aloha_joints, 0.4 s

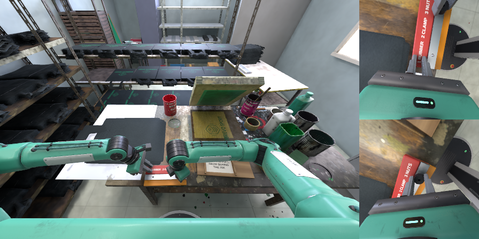R joints 55 17 -83 123 59 -104 155, 348 8 40, 0 0 -100, -82 -57 0, 27. L joints 69 59 -98 132 70 -55 -15, 382 148 36, 1 -42 -91, -100 -1 0, 14. Torso joints 614. Base. Head 0 45. Camera 134 0 625, 71 0 -71, 0 -100 0
[1.196, 1.026, -1.706, 2.306, 1.221, -0.953, -0.267, 0.13, 0.966, 0.305, -1.455, 2.143, 1.037, -1.809, 2.703, 0.24, 0.614, 0.000, 0.000, 0.000, -0.001, 0.784]

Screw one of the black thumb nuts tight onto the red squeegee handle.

[1.183, 1.018, -1.716, 2.293, 1.203, -0.948, -0.262, 0.13, 0.969, 0.300, -1.454, 2.141, 1.041, -1.811, 2.698, 0.34, 0.613, 0.000, 0.000, 0.000, -0.002, 0.784]
